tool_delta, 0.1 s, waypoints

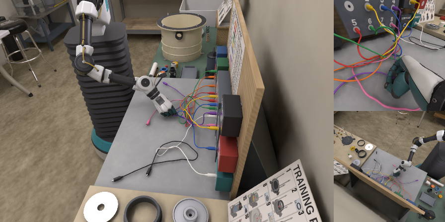R 0 798 940, 45 86 22, 45 0 -90, 0, tips 18 37 105, 20 48 107, 7 45 63, -10 41 57, -22 41 51. Base. Camera 1583, -3 64 77, 100 5 0

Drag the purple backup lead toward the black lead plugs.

R474519486497500505501t502520488i504482485m500500500r500502499l500500499 B500500501
